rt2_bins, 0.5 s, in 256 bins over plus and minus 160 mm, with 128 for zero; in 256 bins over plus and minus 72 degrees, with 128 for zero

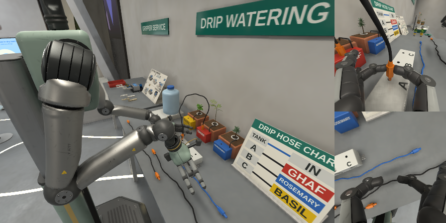R 399 -329 938, 43 -14 -89, -30 -95 0, 28, tips 0 -24 129, 23 102 129, 0 22 130, -23 103 129. L 535 -51 875, 41 -90 -15, -91 -41 -7, 9, tips 0 14 127, 23 -78 146, 0 -13 131, -23 -78 145. Base. Camera 115 -714 1452, 38 80 -46, 90 -44 -3

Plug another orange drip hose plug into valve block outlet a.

0 128 128 128 128 128 128 199 128 128 128 128 128 128 128 128 128 128 128 128 129 127 120 128 128 128 255 128 128 128 128 128 128 128 128 128 128 128 128 128 128 128
